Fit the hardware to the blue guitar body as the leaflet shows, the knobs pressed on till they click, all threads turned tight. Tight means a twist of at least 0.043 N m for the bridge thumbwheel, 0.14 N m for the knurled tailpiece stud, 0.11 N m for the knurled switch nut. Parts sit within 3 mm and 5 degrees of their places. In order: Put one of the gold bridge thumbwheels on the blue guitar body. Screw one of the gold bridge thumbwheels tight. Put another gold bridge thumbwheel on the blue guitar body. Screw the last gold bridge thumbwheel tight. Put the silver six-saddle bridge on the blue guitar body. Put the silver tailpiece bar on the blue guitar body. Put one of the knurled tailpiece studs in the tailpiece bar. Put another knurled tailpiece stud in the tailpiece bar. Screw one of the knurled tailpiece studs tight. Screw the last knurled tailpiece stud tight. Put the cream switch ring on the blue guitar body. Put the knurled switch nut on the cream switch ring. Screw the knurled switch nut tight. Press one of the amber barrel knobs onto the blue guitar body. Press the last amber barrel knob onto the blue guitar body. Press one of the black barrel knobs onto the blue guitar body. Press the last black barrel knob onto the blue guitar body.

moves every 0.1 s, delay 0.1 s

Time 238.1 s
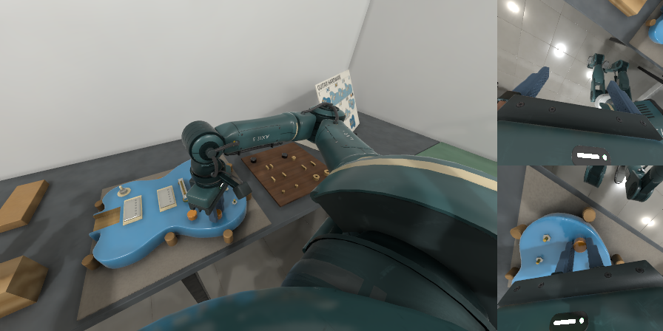C539 R479593314500600500467500406024e545545349 L389522209500600500572500570110e426484146 E457539

R500510500
R501510500499500500500
hold
R501507500
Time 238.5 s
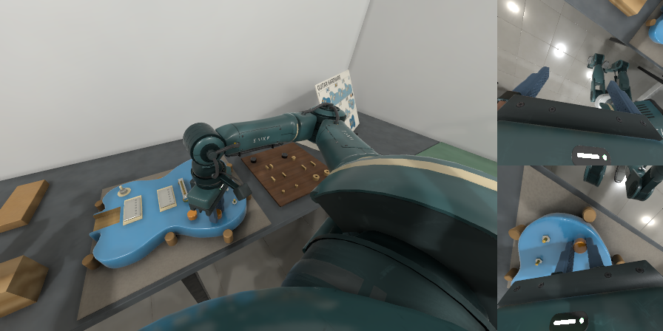C539 R479594314499600500467500406024e546545349 L389523209500600500572500570110e426484146 E457539

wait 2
R501504500
R501502500
R501500500
R501498500
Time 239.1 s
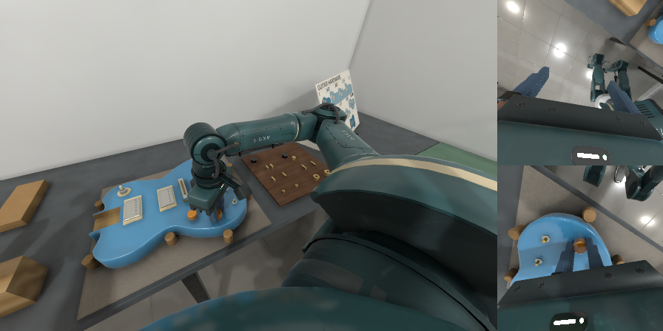C539 R479594314499600500467500406024e546545349 L389522209500600500572500570110e426484146 E457539

hold
hold
R501498500500500499510
R501498500500500499509
hold
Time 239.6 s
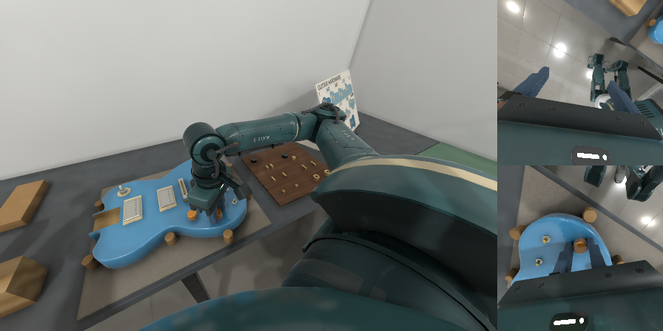C539 R479593314500600500467500406033e546545349 L389522209500600500572500570110e426484146 E457539

hold
R499499500
R500494500
R500487501
R503477508500500501503
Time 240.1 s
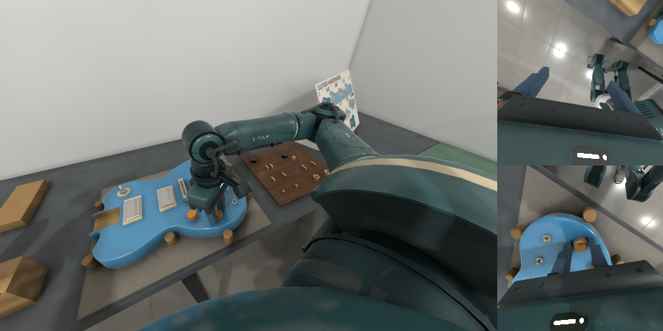C539 R479592314500600500467500406033e545545349 L389522209500600500572500570110e426484146 E457539

R507471517
R513479533
R517492547
R520499554
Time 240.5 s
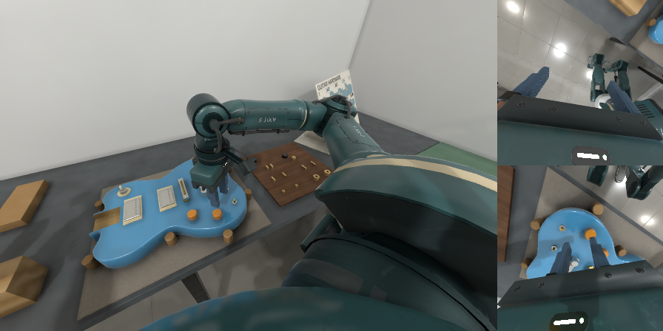C539 R482582322499600500467500406036e552541348 L389522209500600500572500570110e426484146 E457539

R520500555
R520500555
R520501554
R520501554e513497495
